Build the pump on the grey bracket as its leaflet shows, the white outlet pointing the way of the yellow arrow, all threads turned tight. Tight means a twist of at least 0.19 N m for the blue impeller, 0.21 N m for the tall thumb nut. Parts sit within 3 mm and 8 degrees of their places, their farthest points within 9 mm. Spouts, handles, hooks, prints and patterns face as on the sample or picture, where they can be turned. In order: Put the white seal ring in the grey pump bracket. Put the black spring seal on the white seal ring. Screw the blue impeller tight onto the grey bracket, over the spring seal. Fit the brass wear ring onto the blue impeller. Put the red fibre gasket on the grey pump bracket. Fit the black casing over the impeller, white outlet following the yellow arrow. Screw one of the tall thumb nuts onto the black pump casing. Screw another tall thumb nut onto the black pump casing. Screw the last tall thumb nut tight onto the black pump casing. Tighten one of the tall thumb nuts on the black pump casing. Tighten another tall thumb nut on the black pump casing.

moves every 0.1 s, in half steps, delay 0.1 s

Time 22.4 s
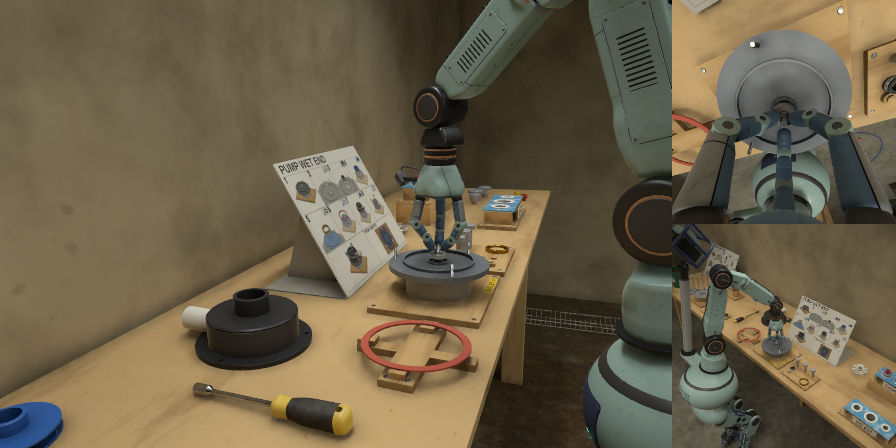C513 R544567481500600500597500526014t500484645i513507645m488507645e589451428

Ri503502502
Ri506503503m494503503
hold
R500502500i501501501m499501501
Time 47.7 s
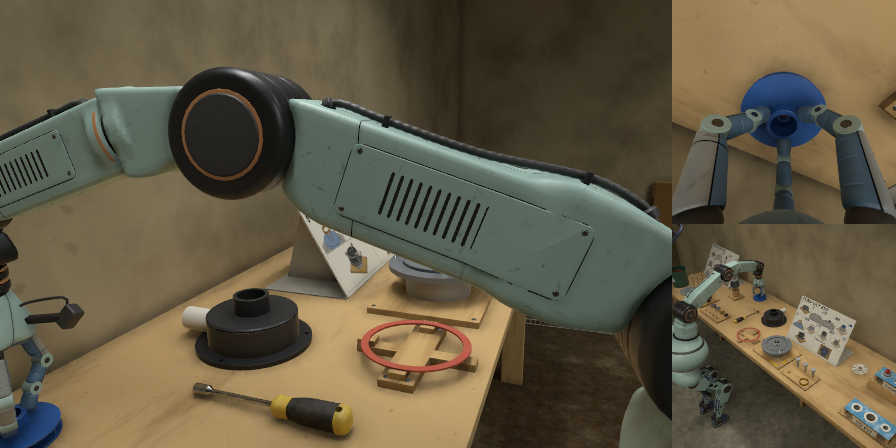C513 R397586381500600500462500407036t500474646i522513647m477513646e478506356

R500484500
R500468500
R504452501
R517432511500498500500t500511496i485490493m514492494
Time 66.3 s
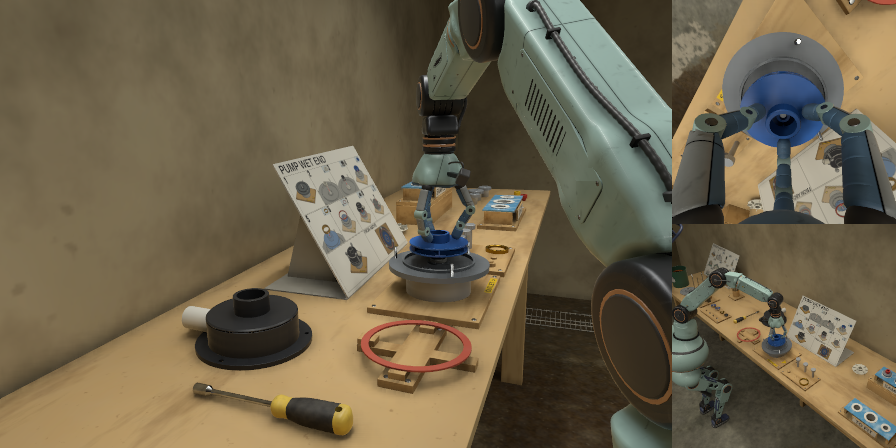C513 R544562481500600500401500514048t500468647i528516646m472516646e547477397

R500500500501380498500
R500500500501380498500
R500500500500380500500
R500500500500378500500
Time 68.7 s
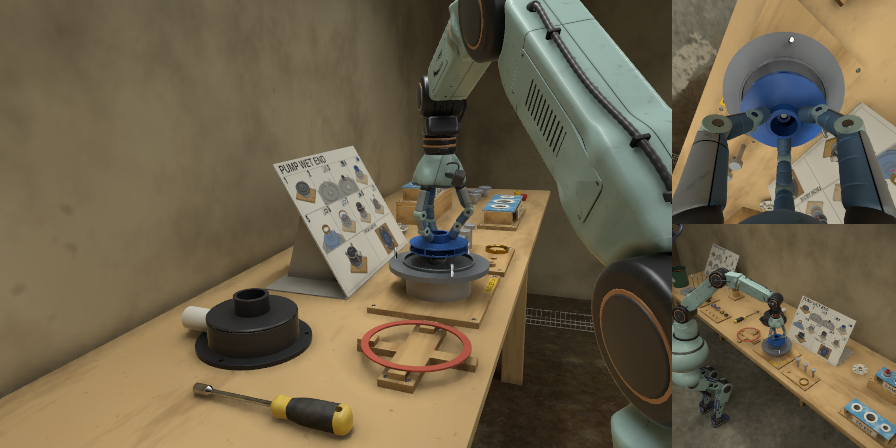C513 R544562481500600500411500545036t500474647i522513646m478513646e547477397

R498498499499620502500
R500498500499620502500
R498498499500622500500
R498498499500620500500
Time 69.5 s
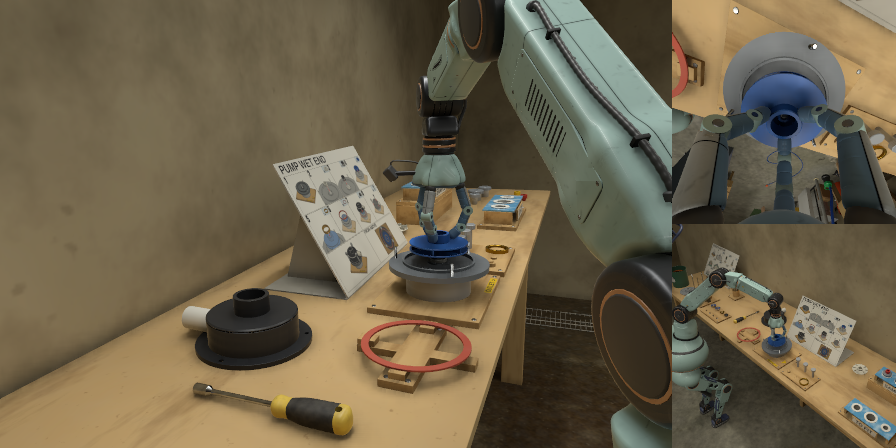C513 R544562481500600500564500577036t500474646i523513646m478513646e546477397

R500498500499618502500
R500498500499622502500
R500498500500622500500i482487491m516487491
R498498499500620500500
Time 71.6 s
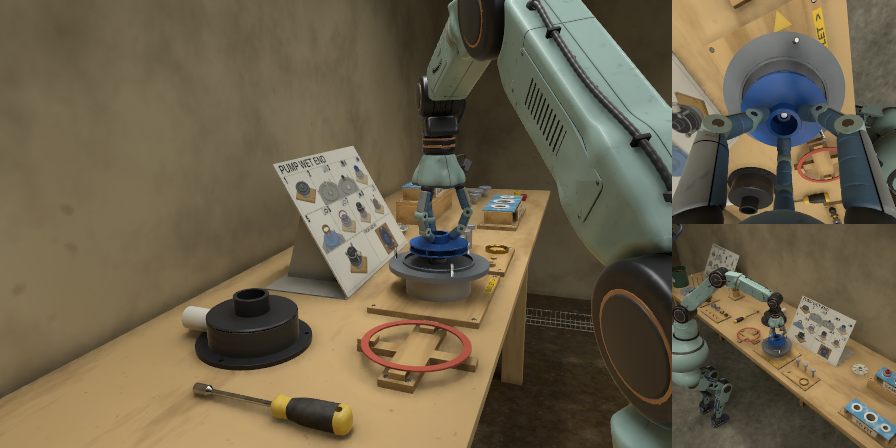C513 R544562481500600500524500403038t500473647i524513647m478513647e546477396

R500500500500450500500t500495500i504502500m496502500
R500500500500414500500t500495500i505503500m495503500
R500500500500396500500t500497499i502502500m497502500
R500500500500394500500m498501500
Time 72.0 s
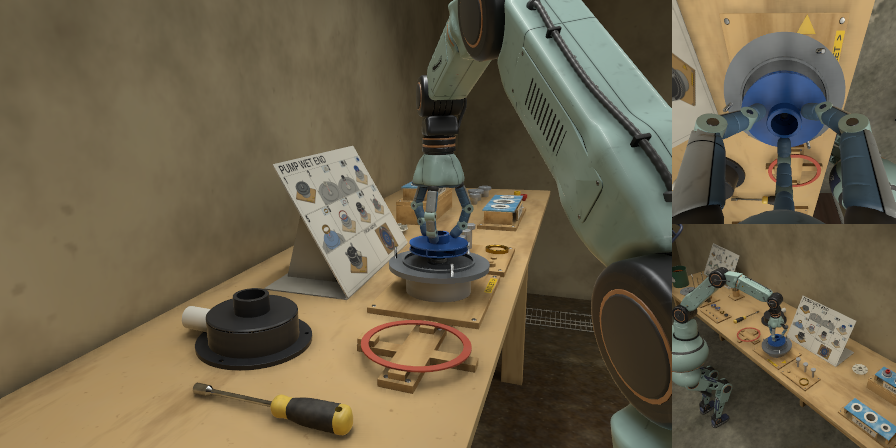C513 R544562481500600500557500418046t500468647i528515647m474515647e546477396

R500500500500392500500
R500500500500394500500
R500500500500394500500
R500502500500396500500
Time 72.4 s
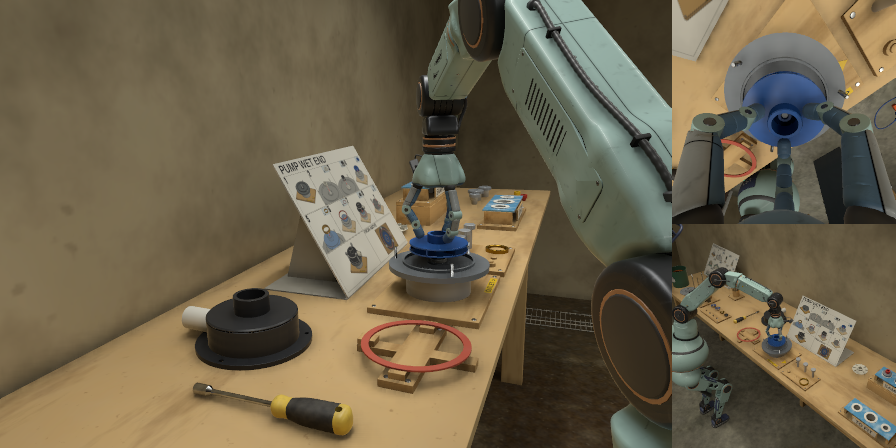C513 R544562481500600500600500493049t500467646i528516647m472516647e547477396

R500502500500394500500
R500500500500392500500
R502500501500392500500
R502500501500396500500
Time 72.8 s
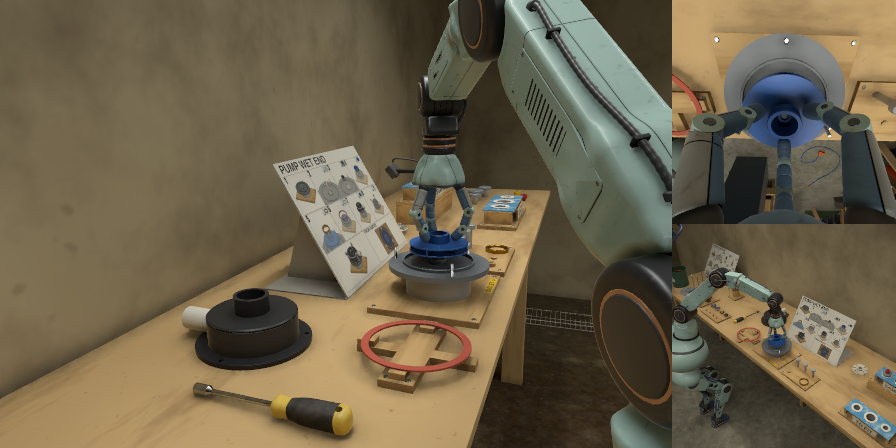C513 R544562481500600500575500566049t500467646i528516647m472516647e547477397

R500500500502392501500
R498500499502400501500
R500500500501438498500
R500500500501478498500
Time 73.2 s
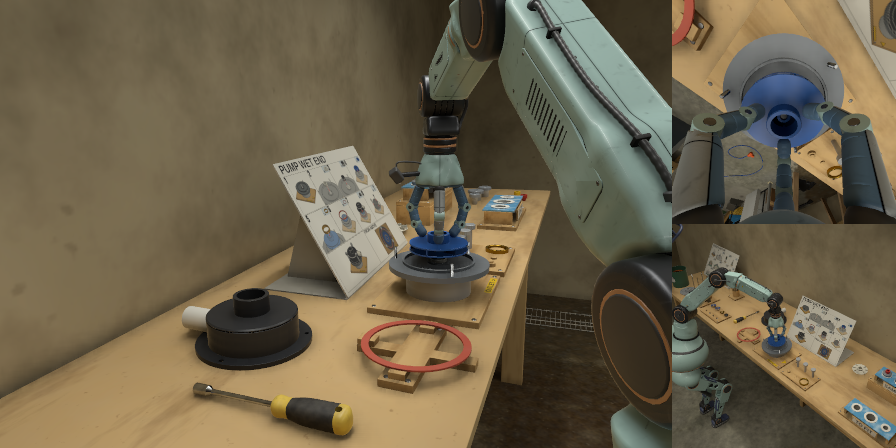C513 R544562481499600500511500599049t500467646i528516647m472516647e547477397

R500500500500496500500
hold
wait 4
R500502500
hold
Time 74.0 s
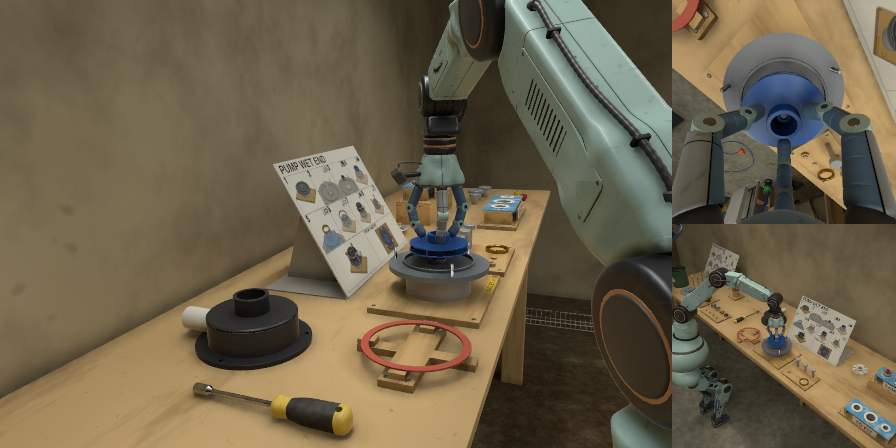C513 R544562481500600500507500600049t500467646i528516647m472516647e547477397

hold
hold
R500500500500504500500t500504500i495497500m504497500
R500500500500506500500
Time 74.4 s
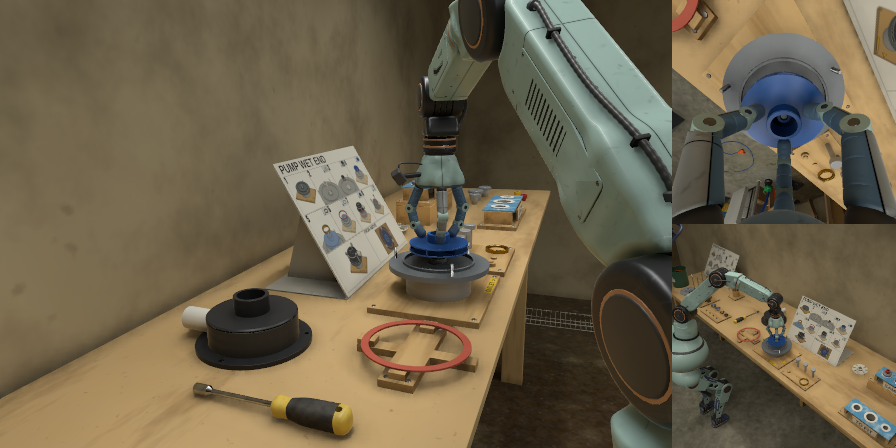C513 R544562481500600500507500600049t500467646i528516647m472516647e547477397

R500500500500506500500t500504500i495498500m504497500
R500500500500514500500t500504500i495497500m505498500
R500500500500550500500t500504500i498499500m501500500
R500500500500586500500t500502500i499500499
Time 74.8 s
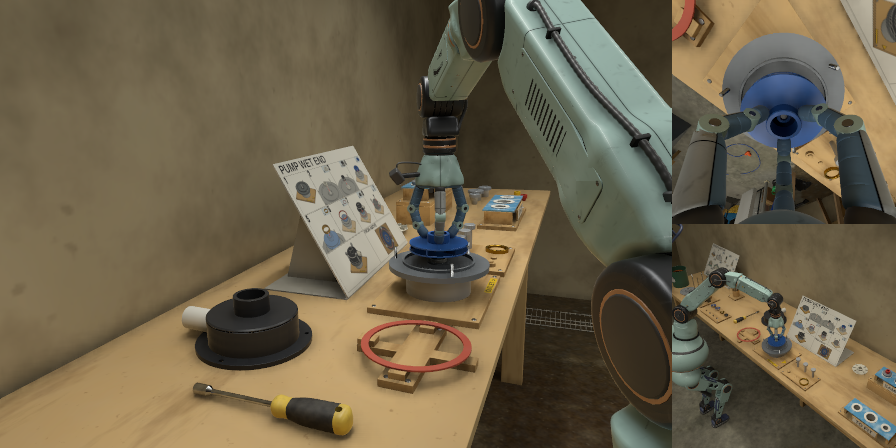C513 R544562481500600500519500598039t500472647i524513647m476514647e547477397

R500500500500604500500t500510496i485493493m514490493
R500500500499606502500t500520491i471485484m527482484
R500500500499608502500t500528485i463480475m536477475
R500498500500604500500i464481475
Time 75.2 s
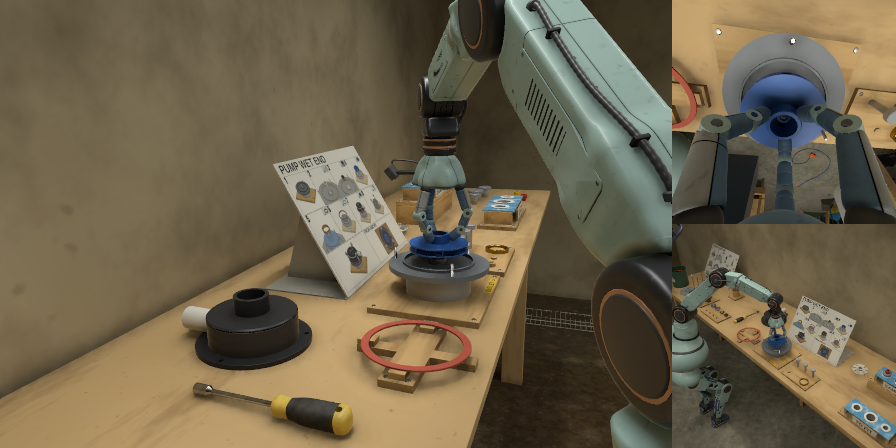C513 R544562481500600500575500566036t500474646i522512646m478514646e547477397

R499498497500582500500i465482476m534478476
R499498497500558500500
R499498497500546500500m533477476
R499496497500542500500
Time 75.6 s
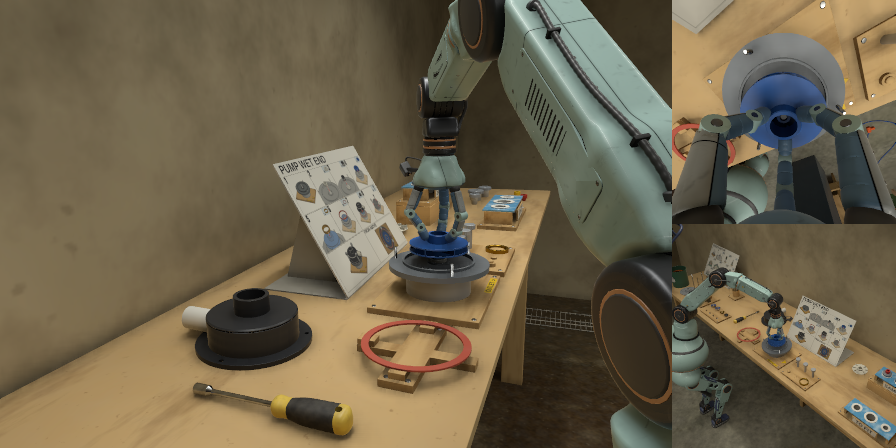C513 R544562481500600500600500506034t500475646i522511646m478514646e547477397

R498496499500542500500
R498498499500544500500
R499498497499544502500i464483476m533476476
R498496499499542502500
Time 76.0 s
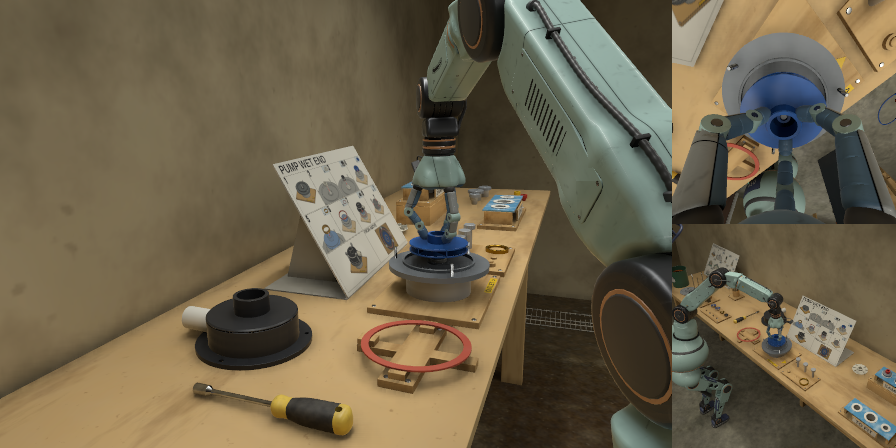C513 R544562481500600500597500474034t500475645i522511646m479515646e546477397

R498496499500544500500
R498498499500542500500i462486476m532475476
R500498500500532500500
R500496500500522500500
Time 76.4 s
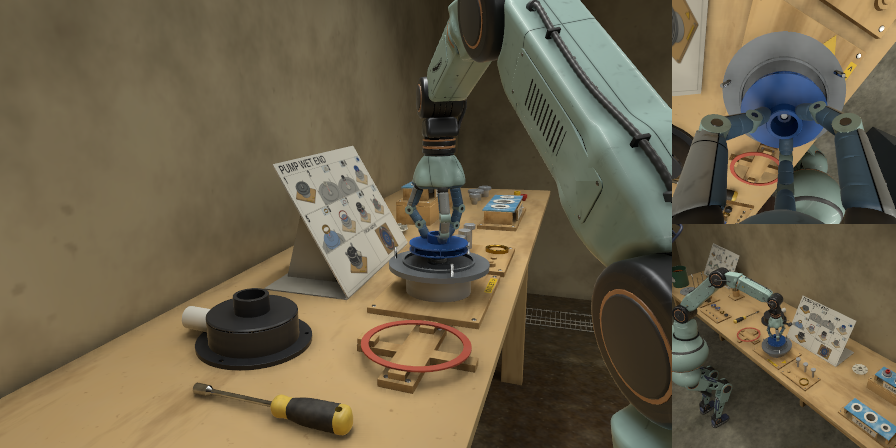C513 R544562481500600500585500447034t500475645i524509646m480515646e546477397

R500500500500498500500i461488475m530474476
hold
hold
hold
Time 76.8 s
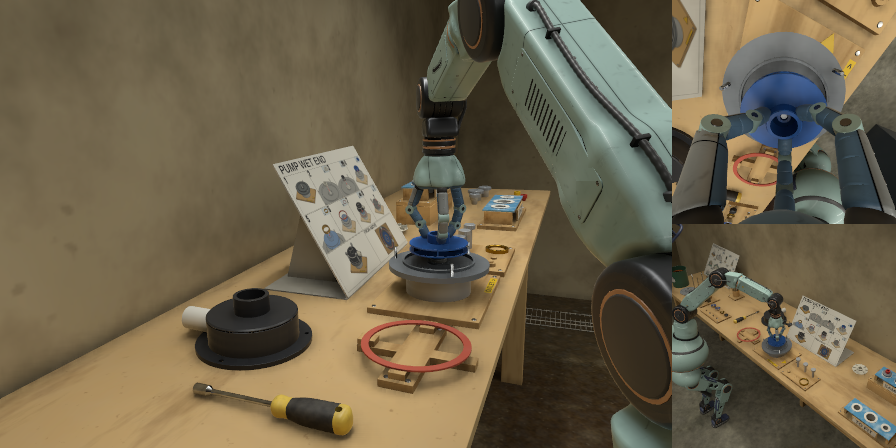C513 R544562481500600500585500447034t500475646i523510646m479514646e546477397

hold
R500498500t500522489i467487481m527481482
R500496500t500509497i486496495m511491495
R500490500t500499500i501500500m499500500
R500482500t500497500i502501500m498501500
R500462500t500496500i503502500m496501500
R499448497t500488500i510508499m490505499
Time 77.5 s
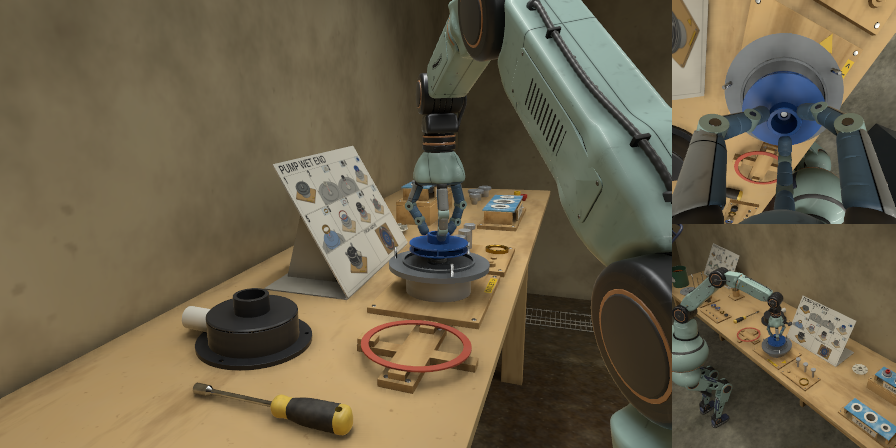C513 R544560481500600500584500446039t500472646i525511647m477515646e547477396

R500450500t500490501i509508500m490505500
R500458500i506506500m493503500
R500478500
hold
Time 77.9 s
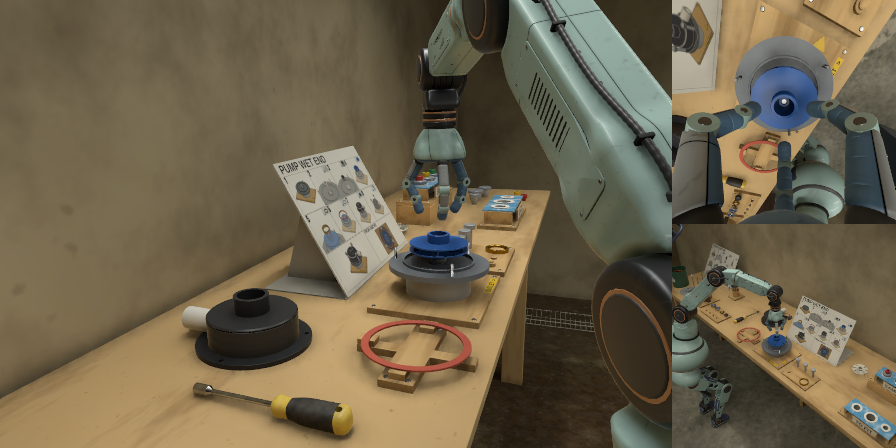C513 R544550481500600500584500446060t500462647i533519646m467519646e547475395

R500500500
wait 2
B500498500
B500495500
B499492500
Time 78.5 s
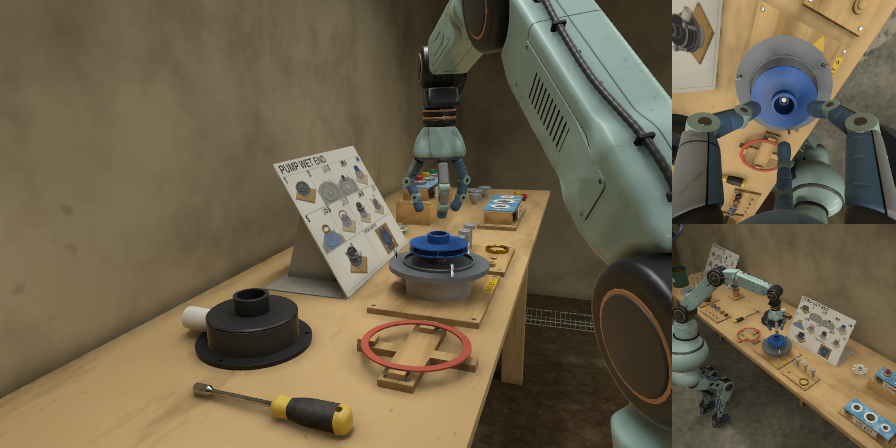C513 R544549481500600500584500446061t500462647i533519646m467519646e547475395

B499489500
B499485500
B499481500
B499478500
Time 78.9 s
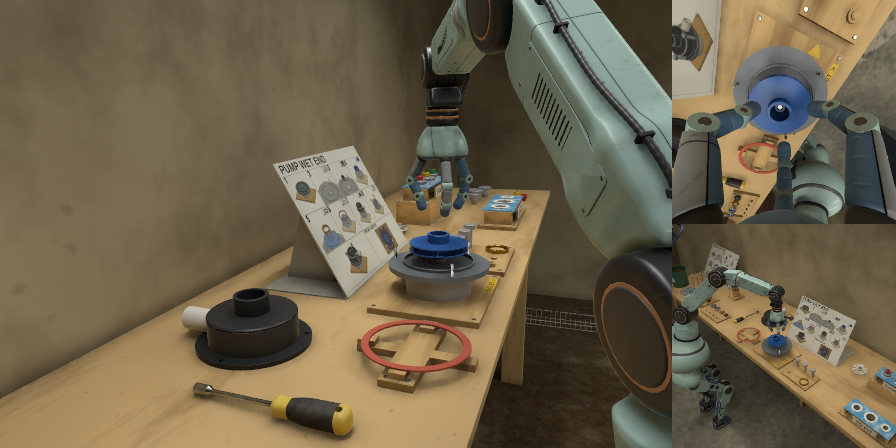C513 R546549485500600500584500446061t500462647i533519646m467519646e549475399

B498476500
B498473500
B498471500
B498469500
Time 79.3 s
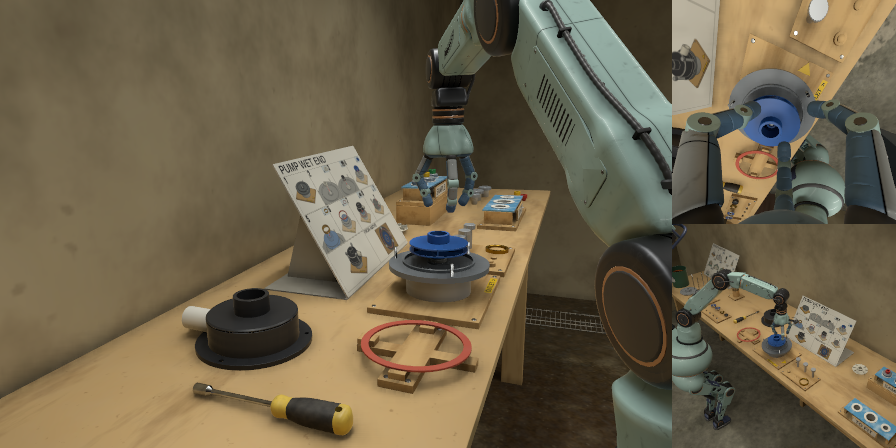C513 R552550494500600500584500446061t500462647i533519646m467519646e555475408

B498467500
B498465500
B497463500
B497462500
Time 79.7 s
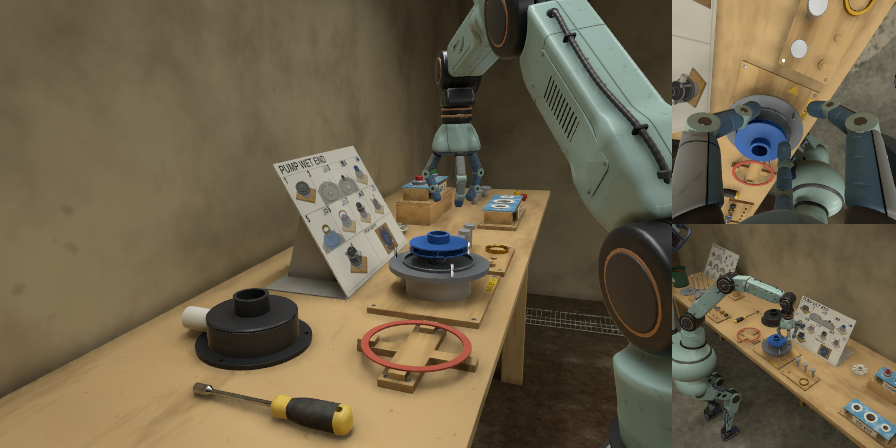C513 R558550506500600500584500446061t500462647i533519646m467519646e561475420

B497462500
B498461500
B498460500
B497461500
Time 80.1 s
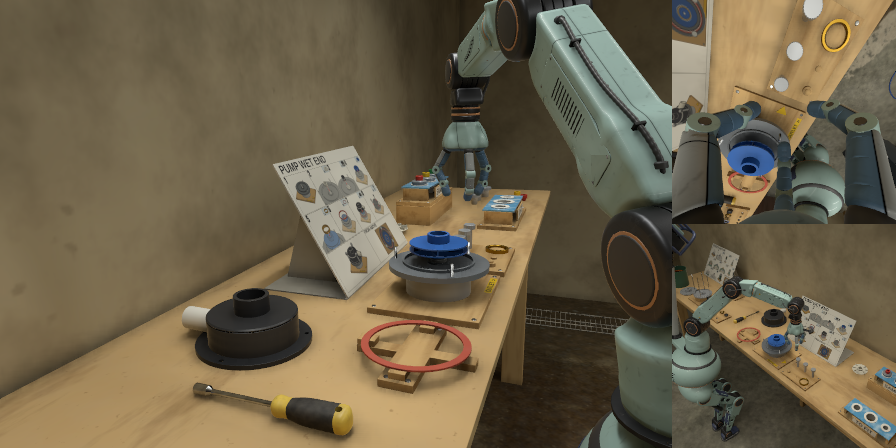C513 R566550519500600500584500446061t500462647i533519646m467519646e570475435

B497462500
B497462500
B498463500
B498464500
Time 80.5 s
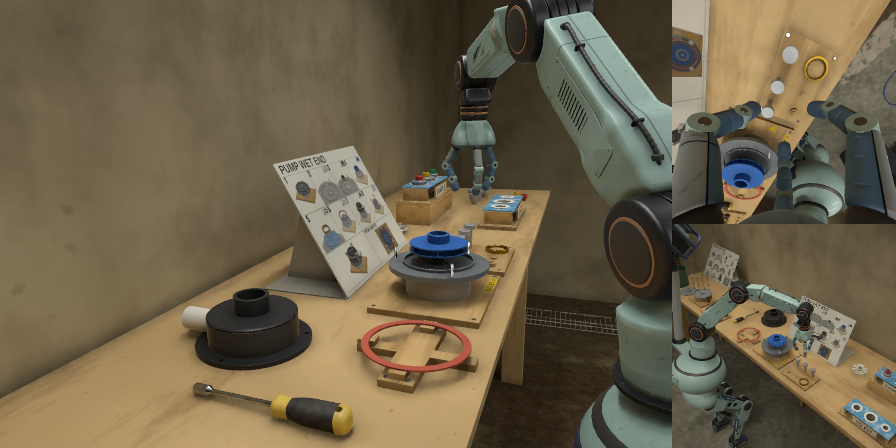C513 R575549536500600500584500446061t500462647i533519646m467519646e578475450

B498466500
B498467500
B498469500
B498472500
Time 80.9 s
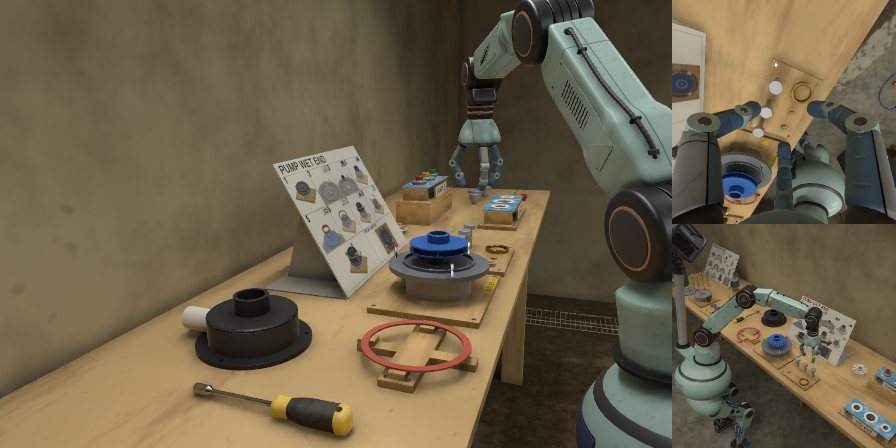C513 R582549549500600500584500446061t500462647i533519646m467519646e585475463

B498475500
B498478500
B498480500
B499483500
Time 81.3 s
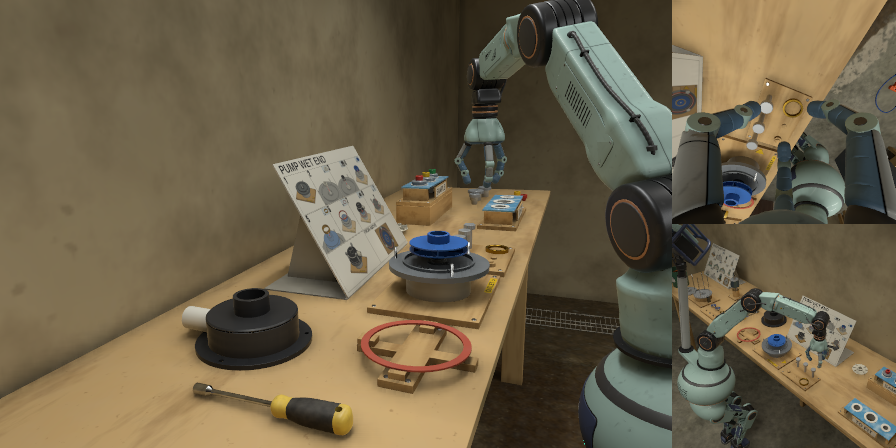C513 R588550559500600500584500446061t500462647i533519646m467519646e591475473

B499486500
B500490500
B500494500
hold
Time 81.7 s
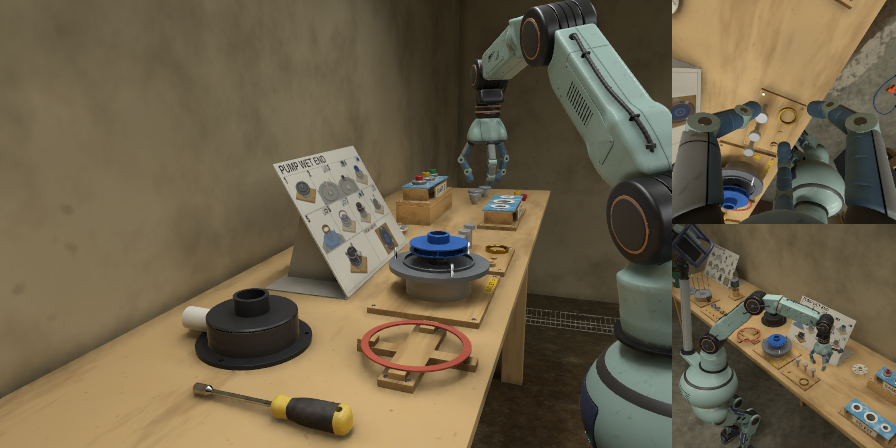C513 R591550565500600500584500446061t500462647i533519646m467519646e594475478

hold
R501502481500492500500t500498500i502501500m498501500
R502508462500484500500t500496500i503502500m497502500
R504516435500474500500
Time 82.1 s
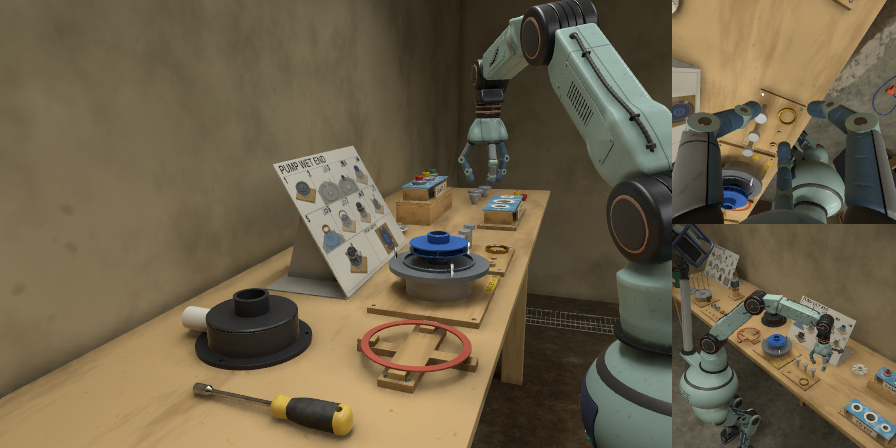C513 R591550564500600500584500446061t500462647i534519646m467519646e594474477

R507526419500464500500t500498500
R507548423500458500500
R506572436500456500500
R503588460498458499500
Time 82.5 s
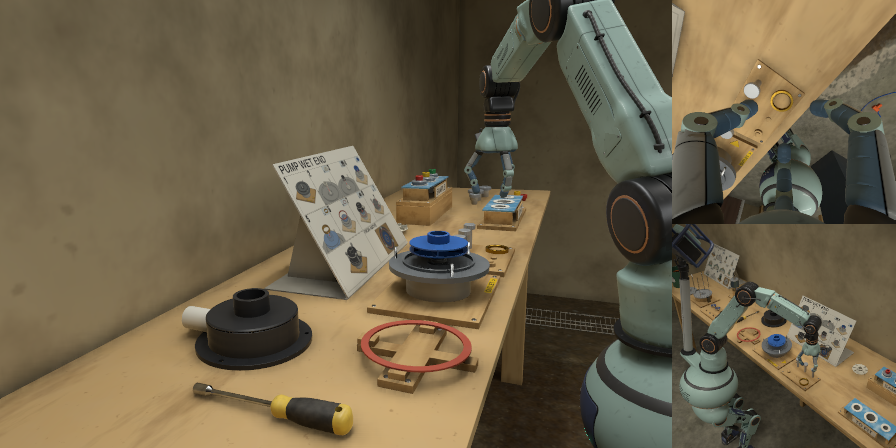C513 R592556548500600501596500470067t500458647i536521646m464521646e593465466

R500588483498466499500
R501574496500480500500
R500550500
R500524500
